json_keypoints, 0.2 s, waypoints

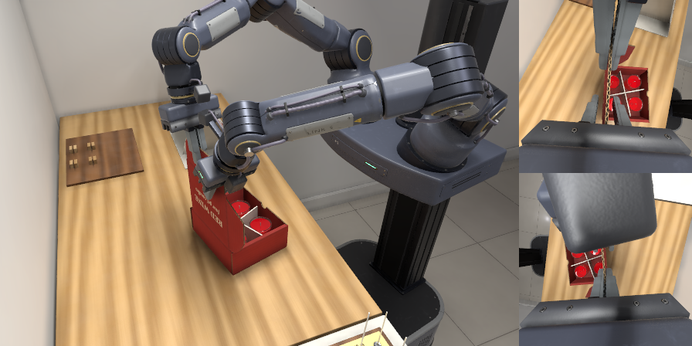R 622 -8 259, -2 25 -97, 100 7 0, 2. L 616 49 210, 3 -50 -87, -100 -6 0, 25. Base. Camera 895 666 726, -43 -70 -58, -85 52 0
{"right": {"points": [623.7, -38.9, 375.3, 610.8, -9.2, 259.2, 632.8, -7.6, 259.2]}, "left": {"points": [612.4, 108.5, 313.9, 593.6, 47.5, 209.8, 639.0, 50.3, 209.8]}, "base": [0.0, 0.0, 0.000]}

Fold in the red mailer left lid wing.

{"right": {"points": [623.6, -39.0, 373.2, 611.5, -8.5, 257.3, 631.5, -7.0, 257.3]}, "left": {"points": [609.4, 139.8, 299.5, 590.9, 70.4, 200.7, 636.3, 73.2, 200.7]}}
